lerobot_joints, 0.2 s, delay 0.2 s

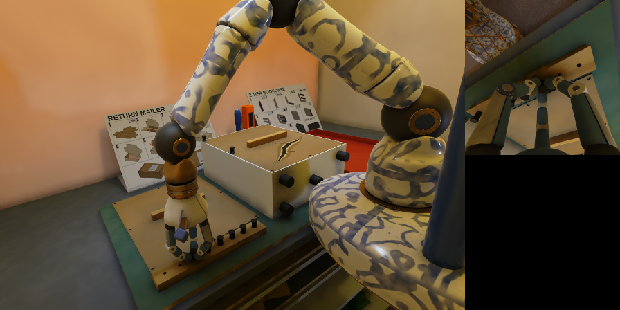R joints -37 43 29 105 -31 40 56, 296 392 45, 0 0 -100, 88 47 0, 8, tips 0 -12 145, 10 6 145, -11 6 145. Torso joints 584. Base. Camera -130 567 434, 76 -54 -35, -60 -80 -7
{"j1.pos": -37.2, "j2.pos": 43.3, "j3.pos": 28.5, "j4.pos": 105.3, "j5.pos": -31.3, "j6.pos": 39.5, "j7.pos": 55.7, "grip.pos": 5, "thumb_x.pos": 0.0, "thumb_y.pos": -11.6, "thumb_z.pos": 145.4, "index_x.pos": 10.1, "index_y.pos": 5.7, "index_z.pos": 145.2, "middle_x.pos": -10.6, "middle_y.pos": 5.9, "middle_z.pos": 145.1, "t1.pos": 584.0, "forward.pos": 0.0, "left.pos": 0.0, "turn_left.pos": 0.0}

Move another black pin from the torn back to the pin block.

{"j1.pos": -37.1, "j2.pos": 43.1, "j3.pos": 28.6, "j4.pos": 105.3, "j5.pos": -31.1, "j6.pos": 39.9, "j7.pos": 55.6, "grip.pos": 10, "thumb_x.pos": 0.0, "thumb_y.pos": -15.1, "thumb_z.pos": 145.5, "index_x.pos": 13.1, "index_y.pos": 7.2, "index_z.pos": 145.6, "middle_x.pos": -13.3, "middle_y.pos": 7.6, "middle_z.pos": 145.5, "t1.pos": 583.9, "forward.pos": 0.1, "left.pos": -0.1, "turn_left.pos": 0.0}
